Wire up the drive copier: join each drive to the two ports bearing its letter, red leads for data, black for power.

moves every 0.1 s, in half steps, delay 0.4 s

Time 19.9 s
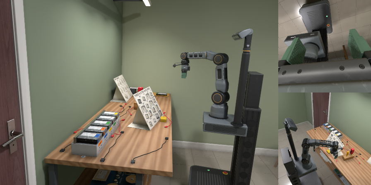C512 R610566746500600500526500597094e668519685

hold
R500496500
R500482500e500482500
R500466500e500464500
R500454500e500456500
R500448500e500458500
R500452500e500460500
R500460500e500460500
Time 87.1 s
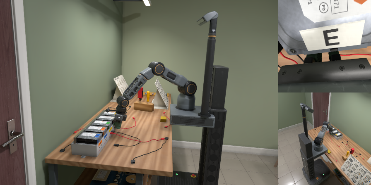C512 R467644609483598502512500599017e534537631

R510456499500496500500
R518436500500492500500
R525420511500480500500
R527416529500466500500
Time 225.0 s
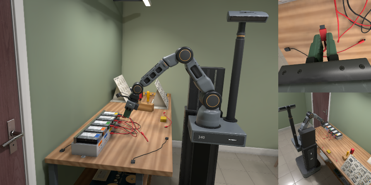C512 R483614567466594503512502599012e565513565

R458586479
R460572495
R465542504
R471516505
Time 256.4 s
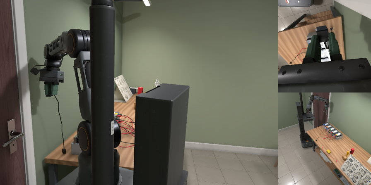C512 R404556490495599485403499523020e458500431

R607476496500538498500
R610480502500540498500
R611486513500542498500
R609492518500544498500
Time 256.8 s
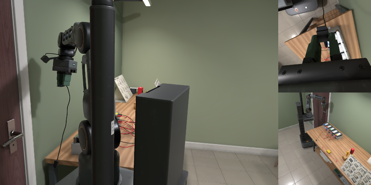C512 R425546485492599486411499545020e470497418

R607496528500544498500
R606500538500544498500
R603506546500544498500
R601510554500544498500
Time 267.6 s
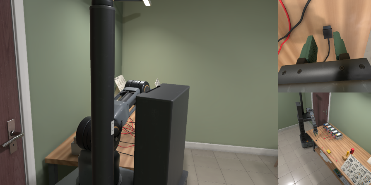C512 R534645555502599517599500486035e502550482

R500516498
hold
hold
R500500500500500498471
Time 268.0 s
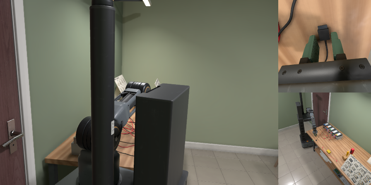C512 R534652553502599517599500484029e503553482

hold
hold
hold
hold
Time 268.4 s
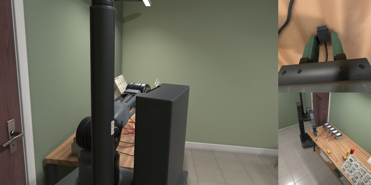C512 R534652553503599517599500484029e503553482

hold
hold
hold
hold
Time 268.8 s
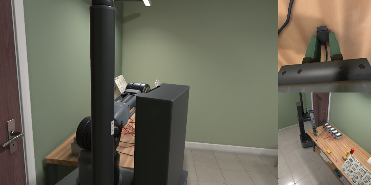C512 R534652553503598517599500484020e503553482

hold
R500490500
R498476500500498500500
R492454501500490502500
R483438504500480502500
R461434506500462500500
R439438509500446500500
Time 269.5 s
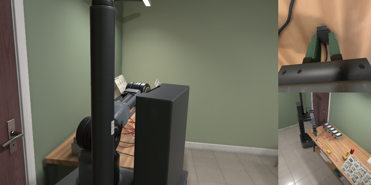C512 R534650553503598517599500485020e503551482

R426450512500436500500
R422462511500432500500
R422472511500432500500
R422478511498430502500
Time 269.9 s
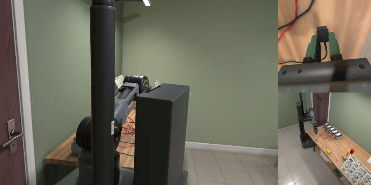C512 R526636554498598517599500512020e499542479

R420482511498430502500
R420484511500432500500
R418482511500432500500
R414486510500432500500
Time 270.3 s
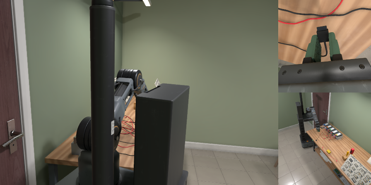C512 R509629556490599513580500560020e492538480

R410496512500436502500
R408508512500446502500
R418522513500464500500
R435532509500484500500
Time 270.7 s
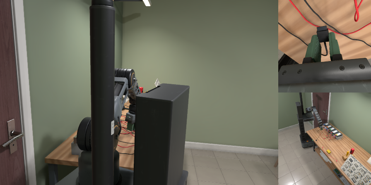C512 R491626559485599506539500592020e484538482

R455522507
R471508505
R484500502500500500500
R492500499
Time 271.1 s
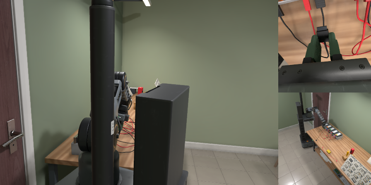C512 R473630561483599501511501599020e476543485

R498500500
hold
hold
R496500500502500500500
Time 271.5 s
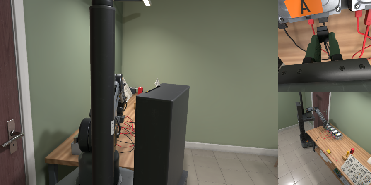C512 R468631562483599501511501599020e474544485

R490500501502502500500
R488500501502502500500
R488500503
R490498503
R490498501
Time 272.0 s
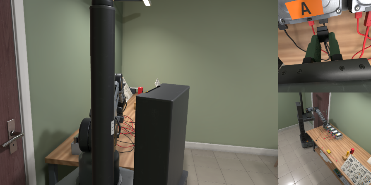C512 R467631562483599502512500599020e473543485

R490500501
R488500501
R486500502
R484500502
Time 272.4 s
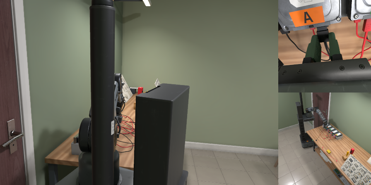C512 R465631562483598503512499599020e472543485

hold
hold
R488500501
hold
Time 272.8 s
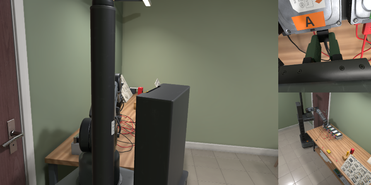C512 R464631562484599502512500599020e471544485

R488500501
R484500502
R480500502
hold
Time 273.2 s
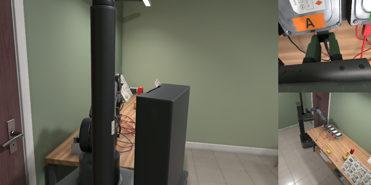C512 R463631562484599503512499599020e471543485

hold
R488502501
R494502499
R500502498
